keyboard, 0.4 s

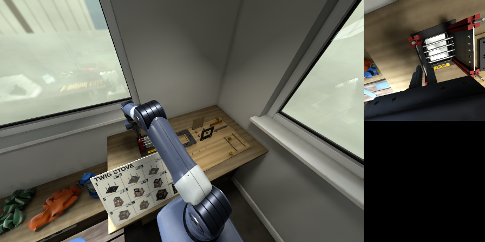R -311 654 571, -1 100 1, 91 0 41, 13. Base. Camera 813, 0 69 73, 100 0 0

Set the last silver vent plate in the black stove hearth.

> d57 r10 w24 k1 e11 z6
